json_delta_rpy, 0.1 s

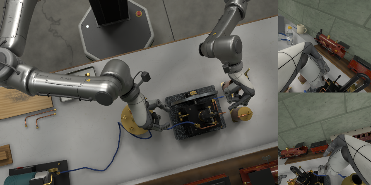R 712 78 412, 23 73 -64, 95 -31 0, 17, tips 15 27 134, 16 74 135, 7 47 80, -11 44 71. L 741 335 300, 66 -45 -60, -57 -82 0, 0, tips 22 -47 87, 20 -42 131, 7 -47 80, -11 -43 72. Camera 715 -20 1322, -11 3 -99, 25 97 0

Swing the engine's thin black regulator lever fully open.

{"right": {"position": {"x": 0.5, "y": -0.3, "z": -0.2}}, "left": {"position": {"x": -15.6, "y": 10.0, "z": 14.0}}}
